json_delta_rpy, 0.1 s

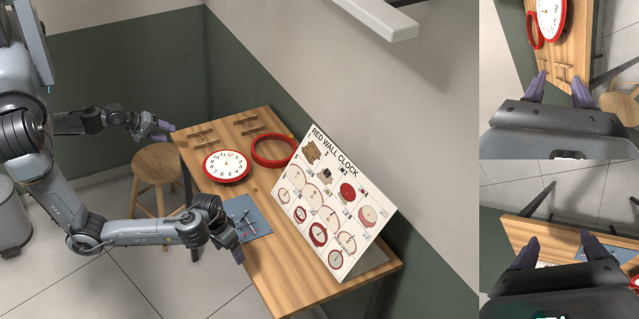R 502 -329 102, 27 -6 -96, -46 87 -18, 80. L 416 227 129, 82 2 -57, -57 20 -80, 50. Base. Camera 293 -1189 1279, 20 71 -68, 96 -27 0

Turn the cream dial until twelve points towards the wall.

{"base": {"forward": 0.0, "left": 0.0, "turn_left": 0.3}}
